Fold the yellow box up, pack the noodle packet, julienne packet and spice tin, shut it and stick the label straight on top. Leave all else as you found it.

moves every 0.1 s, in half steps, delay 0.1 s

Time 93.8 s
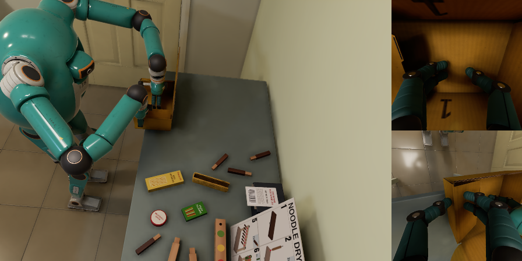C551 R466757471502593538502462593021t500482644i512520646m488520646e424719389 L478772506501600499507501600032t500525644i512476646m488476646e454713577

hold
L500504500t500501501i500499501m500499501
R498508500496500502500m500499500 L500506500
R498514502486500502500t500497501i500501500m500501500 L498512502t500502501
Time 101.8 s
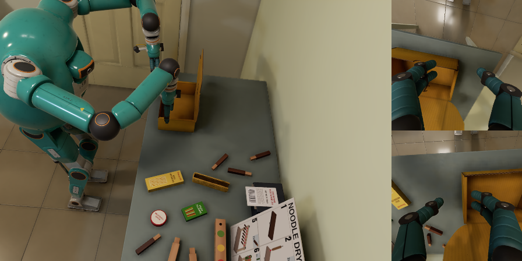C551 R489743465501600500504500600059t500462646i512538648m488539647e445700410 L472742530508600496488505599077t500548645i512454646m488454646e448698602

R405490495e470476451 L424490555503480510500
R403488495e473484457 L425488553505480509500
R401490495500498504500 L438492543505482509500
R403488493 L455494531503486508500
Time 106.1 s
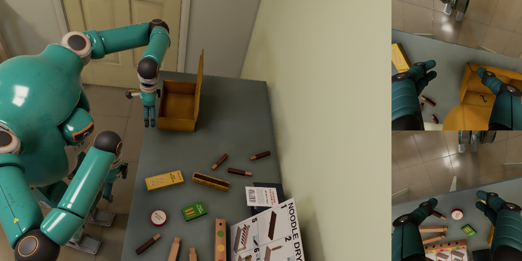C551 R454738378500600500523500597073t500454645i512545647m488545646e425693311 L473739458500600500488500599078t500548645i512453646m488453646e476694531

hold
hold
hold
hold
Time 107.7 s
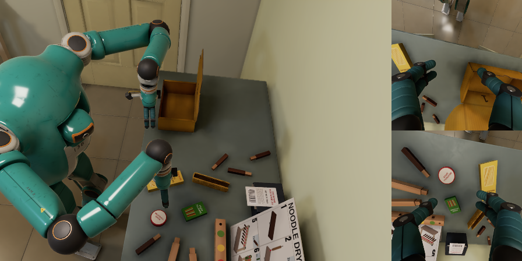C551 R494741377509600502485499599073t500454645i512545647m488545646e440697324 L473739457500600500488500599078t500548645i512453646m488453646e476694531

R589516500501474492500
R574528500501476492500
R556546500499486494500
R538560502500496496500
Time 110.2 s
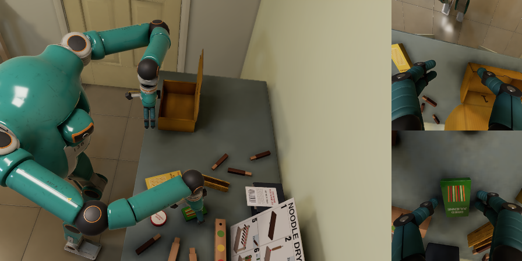C551 R522772376512599507459499591069t500457645i512544646m488542646e448711340 L473739457500600500488500599078t500548645i512453646m488453646e476695531

R502498498t500505500i500495500m500495500
Rt500505500i500495500m500495500
R500500500t500505500i500495500m500495500
Rt500505500i500495500m500495500
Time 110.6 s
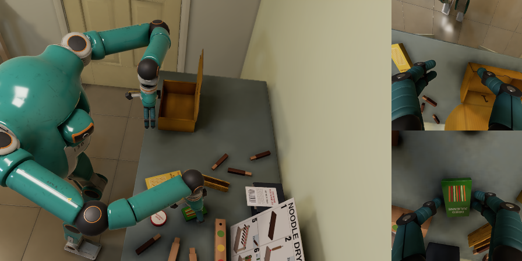C551 R522772375512599506459500591058t500463646i512539646m488536646e448711340 L473739457500600500488500599078t500548645i512453646m488453646e476694531

Rt500505500i500495500m500495500
Rt500505500i500495500m500495500
Rt500505500i500496501m500495500
Rt500500499i500496501m500501500
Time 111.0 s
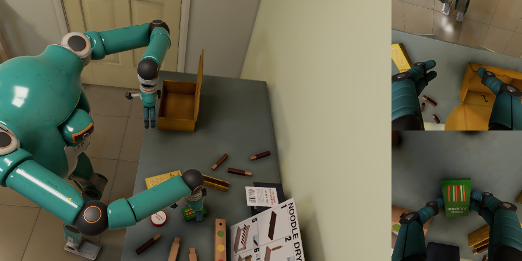C551 R522772375513599506459500591048t500467646i512535646m488532646e448711339 L473739457500600500488500599078t500548645i512453646m488453646e476694531

Rt500499500i500496500m500501500
Ri500495500
Rt500502500i500499500m500499500
Rt500506499i500497500m500496500
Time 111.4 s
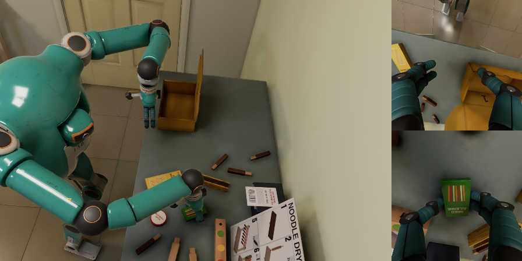C551 R522772375513599506459500591047t500467646i512531647m488532647e448711339 L473739457500600500488500599078t500548645i512453646m488453646e476694531

Rt500509498i500495499m500493499
R500498500t500510498i500494499
R500476500i500492499m500493499
R502448500t500509498
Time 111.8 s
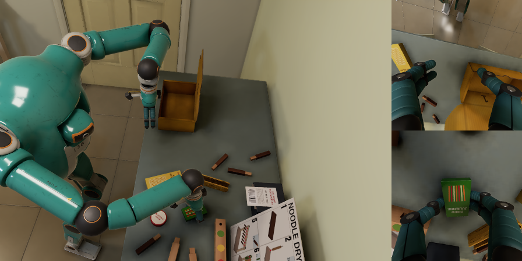C551 R522772375512599506459500591044t500469645i512531647m488531647e448711339 L473739457500600500488500599078t500548645i512453646m488453646e476694531

R502422500m500492498
R498410500
R496408500
R492418499500504500500e501454492
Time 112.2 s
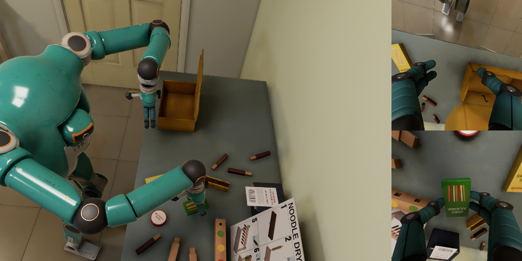C551 R522756375513599506459500591043t500470645i512531647m488530647e448704338 L473739457500600500488500599078t500548645i512453646m488453646e476694531

R480446500500518502500e494466487
R472472499500530502500
R466488502502536502500
R464496500502536504500
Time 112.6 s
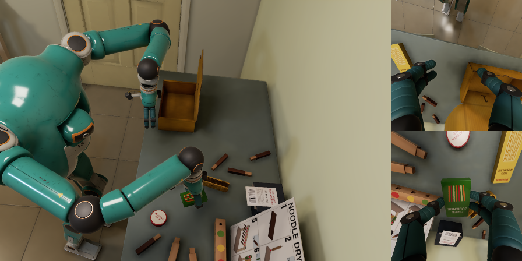C551 R518743376513599504470500595043t500470645i512530647m488530646e447697335 L473739457500600500488500599078t500548645i512453646m488453646e476694531

R464498500502536504500
R464496500502536502500
R462498502502536502500
R462498500502536504500
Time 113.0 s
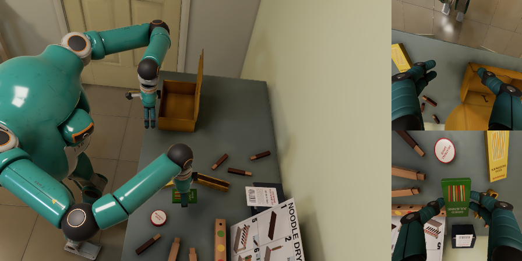C551 R511742376512599503494498600043t500470645i512530647m488530646e444697330 L473739457500600500488500599078t500548645i512453646m488453646e476694531

R462498500502536504500
R464496500502536502500
R464498502502536502500
R462498502502536504500
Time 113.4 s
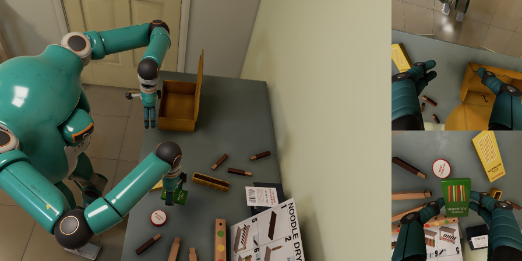C551 R502742376511599501522496597043t500470645i512530647m488530646e441698326 L473739457500600500488500599078t500548645i512453646m488453646e476694531

R462498500502536504500
R464498500500536504500
R464496500500536504500e490494487
R464496502502536502500e488494485
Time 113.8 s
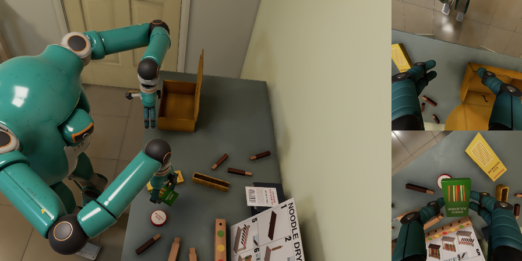C551 R493741376509600499551496586043t500470645i512530647m488530646e439699323 L473739457500600500488500599078t500548645i512453646m488453646e476694531

R462498502502536502500
R462498500502536504500
R464496500502536504500
R464496500502536502500e486484485
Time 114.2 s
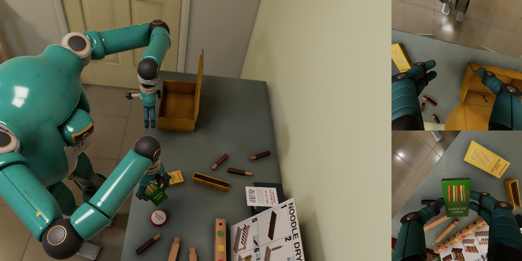C551 R485741376507600499573496569043t500470645i512530647m488530646e436698320 L473739457500600500488500599078t500548645i512453646m488453646e476694531

R462498500502536502500e484472484
R462498500500534502500e487480487
R464498502502534504500e489492489
R464498500502536504500
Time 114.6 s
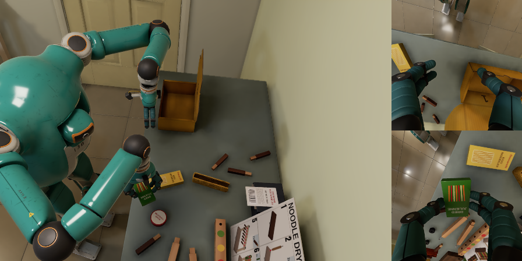C551 R477740377506600498587496549043t500470645i512530647m488530646e433694317 L473739457500600500488500599078t500548645i512453646m488453646e476694531

R464498500502536504500
R464496500502536502500
R462496500502536502500
R462498502502536504500
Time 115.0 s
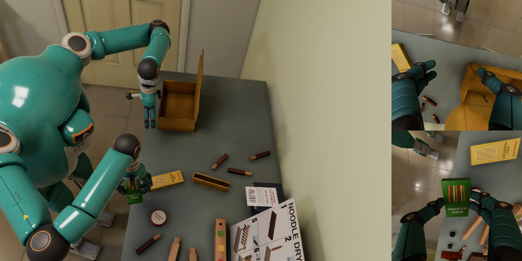C551 R469739377503600499597497524043t500470645i512530647m488530646e430694314 L473739457500600500488500599078t500548645i512453646m488453646e476694531

R464498502500536504500
R464496500500536502500
R464496500502536502500
R466498500502534504500
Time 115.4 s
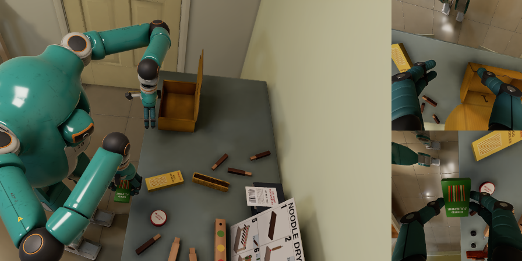C551 R460739377501600499600499493043t500470645i512530647m488530646e427693312 L474739457500600500488500599078t500548645i512453646m488453646e476694531

R478500500500520502500
hold
hold
hold
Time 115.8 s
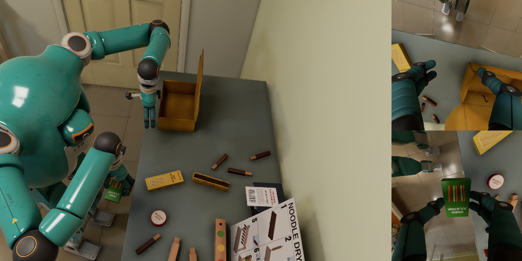C551 R455738377500600500597500477043t500470645i512530647m488530646e425692311 L473739457500600500488500599078t500548645i512453646m488453646e476694531

L507502477500498500500
L515504454500494500500
L518504446500494500500e522494449
L520504443500494500500e521482449
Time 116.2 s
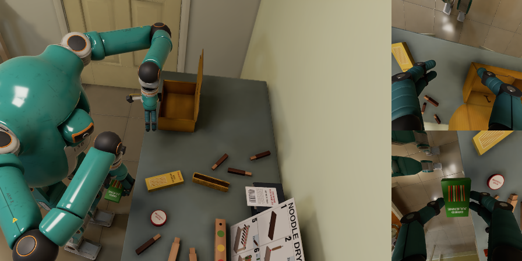C551 R455738377500600500597500477043t500470645i512530647m488530646e425692311 L475739452500600500486500599078t500548645i512453646m488453646e479695526

L524506427500490500500e524488431
L532510408500488500500
L537508397498488498500
L535508396498488498500
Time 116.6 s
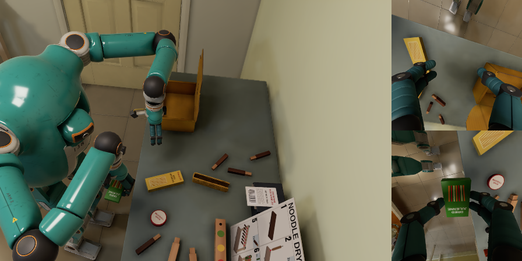C551 R455739377500600499597500477043t500470645i512530647m488530646e425692311 L481741436500600501479499598078t500548645i512453646m488453646e484693510

L532514404500488498500
L529522414500488498500
L522540431498492500500
Ri500493498m500494499 L519558450
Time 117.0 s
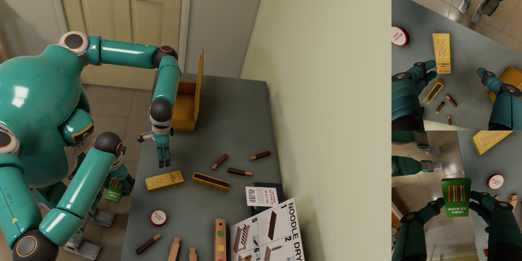C551 R455738377500600499597500477043t500470645i512530647m488530646e425692311 L488744415500600501470499595078t500548645i512453646m488453646e486695489

L513574468
L506576481
L501550492
L500516498
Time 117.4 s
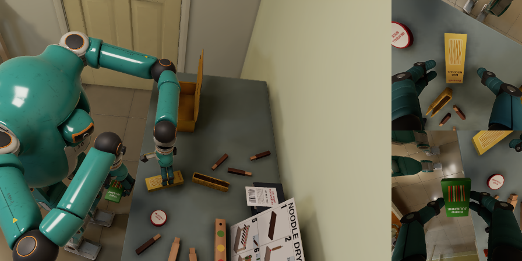C551 R455739377500600500597500477043t500470645i512530646m488530647e425692311 L491759406499600500469499595078t500548645i512453646m488453646e485703481

hold
hold
hold
L504522502500498500500
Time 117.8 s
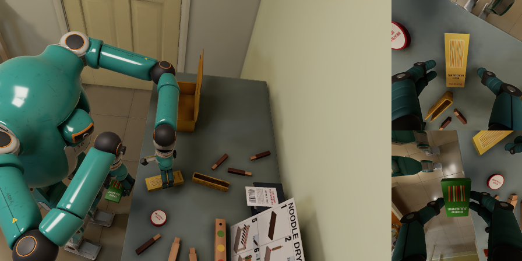C551 R455738377500600500597500477043t500470645i512530646m488530647e425692311 L491761406500600500469500595078t500548645i512453646m488453646e485705481

L508542503500496500500
R500500500 L506544501
L502534500
L498532500
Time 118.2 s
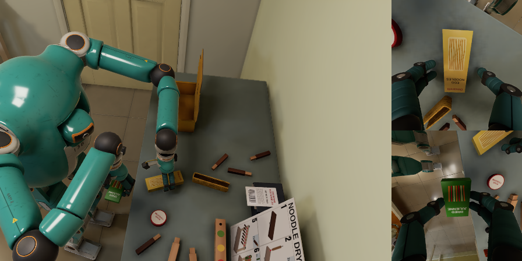C551 R455739377500600500597500477043t500470645i512530646m488530647e425692311 L492768407500600500467500595078t500548645i512453646m488453646e484708481

L500532500e498510498
L500520500
hold
Li500498501
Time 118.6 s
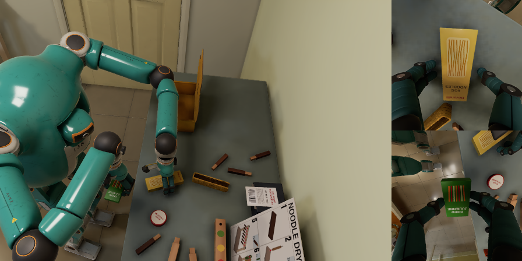C551 R455738377500600500597500477043t500470645i512530646m488530647e425692311 L492773406500600499467501595077t500548645i512454646m488454646e484710481

Lm500498501
Lt500495501i500505501m500505501
L500504500
L500500500t500495500i500505500m500505500
L500498502t500496500i500505500m500505500
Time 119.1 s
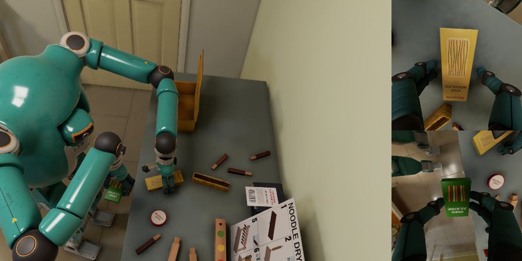C551 R455739377500600500597500477043t500470645i512530646m488530647e425692311 L492773406500600499467501595076t500548646i512454647m488454647e484710481

Lt500496500i500505500m500505500
Lt500496500i500505500m500505500
Lt500496500i500505500m500505500
Lt500495500i500505500m500505500
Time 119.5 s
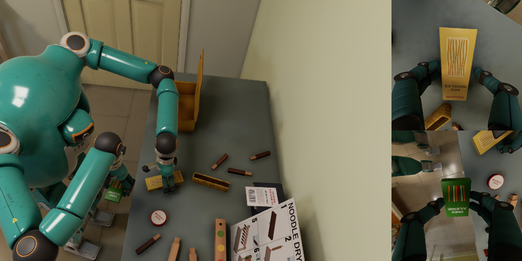C551 R455738377500600500597500477043t500470645i512530646m488530647e425692311 L492772407500600500467500595065t500542646i512460647m488460647e484710481

Lt500495500i500505500m500505500
Lt500495500i500505500m500505500
Lt500495500i500505500m500505500
Lt500495500i500505500m500505500
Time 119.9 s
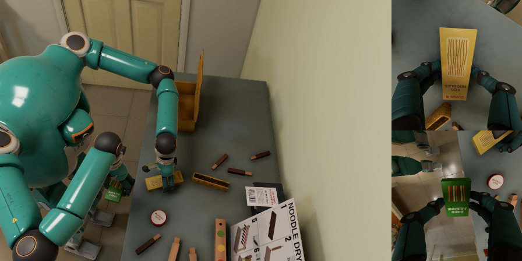C551 R455738377500600500597500477043t500470645i512530646m488530647e425692311 L492772407500600500467500595053t500536646i512466647m488466647e484710481

Lt500495500i500505500m500505500
Lt500497499i500502499m500502499
Lt500494498i500504499m500504499
Lt500491498i500506499m500506499
Lt500491498
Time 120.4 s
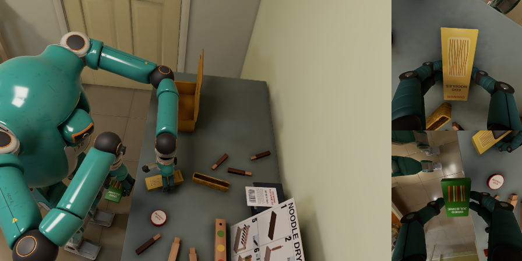C551 R455738377500600500597500477043t500470645i512530646m488530647e425692311 L492772407500600500467500595048t500533646i512468647m488469647e484710481

L500496500t500491499i500507499m500507499
L500478500t500491498
L500454500
L500430500i500508498
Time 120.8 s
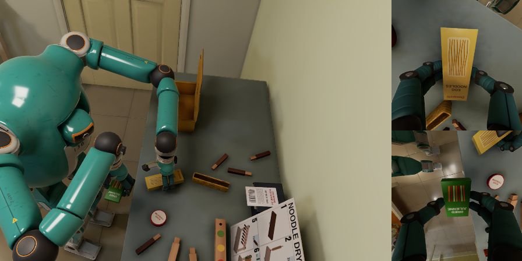C551 R455738377500600500597500477043t500470645i512530646m488530647e425692311 L492769406500600500467500595046t500532645i512469647m488469647e484709481

L500418500
L498412504
L495418511500498500500
L493436523500488500500
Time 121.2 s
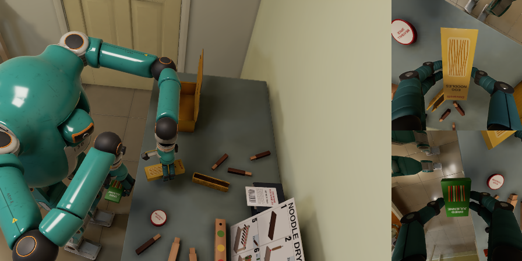C551 R455738377500600500597500477043t500470645i512530646m488530647e425692311 L492751407500600500467500595046t500532645i512469646m488469647e485700481

L488458536500476500500e504474532
L483476548500470500500e503484546
L480488555500468500500e502494552
L478496559500466502500
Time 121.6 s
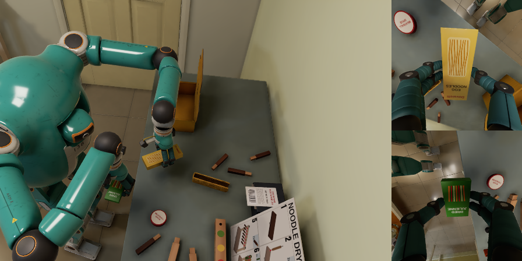C551 R455738377500600500597500477043t500470645i512530646m488530647e425692311 L489742414501600499453501588046t500532645i512469646m488469647e486695489

L480496559502466502500
L480496559502468502500
L478494557500468500500
L478494557500466500500
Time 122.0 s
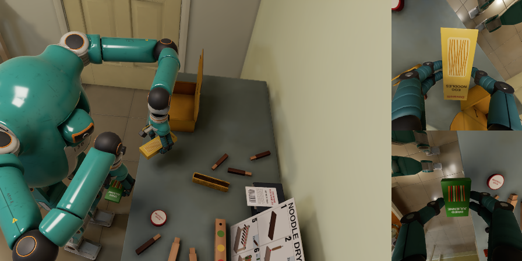C551 R455738377500600500597500477043t500470645i512530646m488530647e425692311 L484741429500600500430500572046t500532645i512469646m488469647e486695501

L480494559500466500500
L480494559500468500500
L480494559500468502500
L480494557500466502500
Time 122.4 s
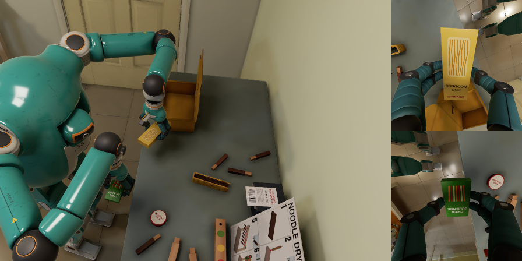C551 R455738377500600500597500477043t500470645i512530646m488530647e425692311 L479740442501600500414501552046t500532645i512469646m488469647e483694514

L478494557500466500500
L478494559502468500500
L480496555502470502500
L488498534500482502500
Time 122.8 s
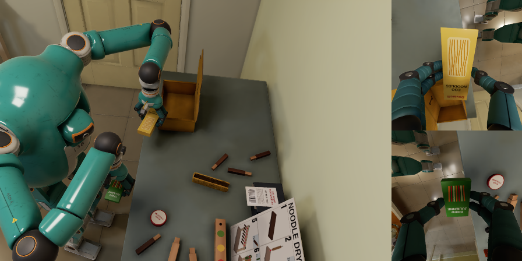C551 R455738377500600500597500477043t500470645i512530646m488530647e425692311 L475739455500600500404500528046t500532645i512469646m488469647e478692527

L497498510500494500500
hold
hold
hold
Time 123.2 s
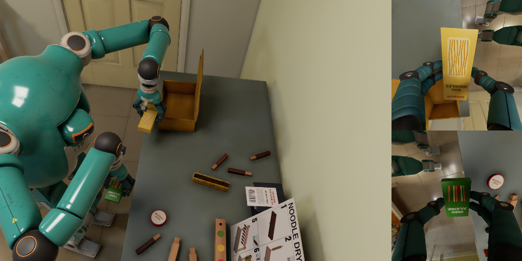C551 R455738377500600500597500477043t500470645i512530646m488530647e425692311 L474739458500600500403500523046t500532645i512469646m488469647e476691532

B499502501
B497506502
B495511504
B494516506
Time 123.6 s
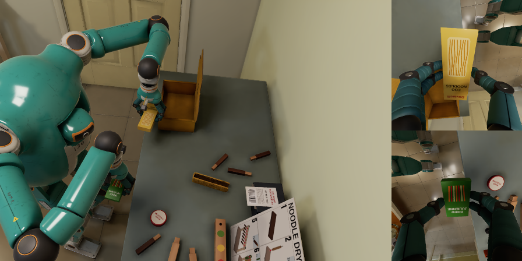C551 R455739379500600500597500478043t500470645i512530646m488530647e425692312 L473739459500600500403500523046t500532645i512469646m488469647e475691533

B492520508
B490523509
B489526510
B488529511
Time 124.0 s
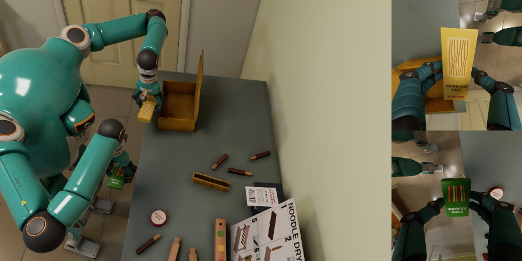C551 R455739389500600500598500480043t500470645i512530646m488530647e426692322 L472739470500600500402500521046t500532645i512469646m488469647e472691544

B487532513
B486534514
B485535514
B484536514
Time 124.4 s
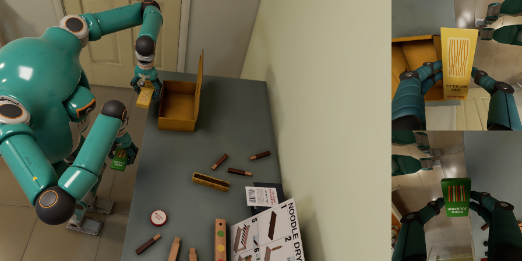C551 R454739407500600500599500484043t500470645i512530646m488530647e428692339 L468739488500600500401500517046t500532645i512469646m488469647e465691562

B484537514
B484537514
B485536514
B485534514
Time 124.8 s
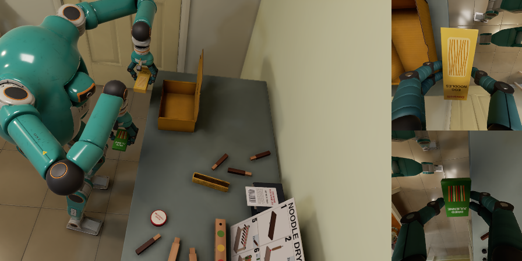C551 R451738430500600500599500488043t500470645i512530646m488530647e429692358 L461739512500600500401500512046t500532645i512469646m488469647e456691583

B486533513
B487531512
B488528511
B489525510
